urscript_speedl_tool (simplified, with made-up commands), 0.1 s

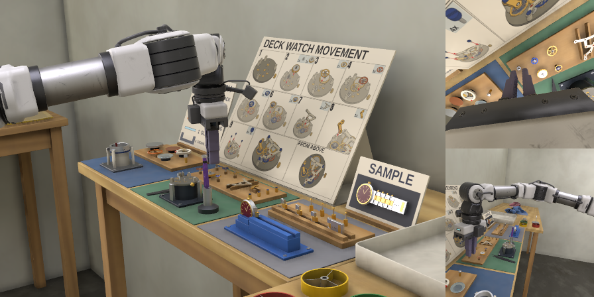R -41 400 1503, 0 100 0, 24 0 -97, 12. Base. Camera 1281, -1 25 97, 100 5 0

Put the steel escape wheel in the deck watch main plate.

speedl(in_tool([0.000, 0.000, 0.024, 0.00, 0.00, 0.00]), a=5)
rq_move(228)
set_base([0.000, 0.000, 0.00])
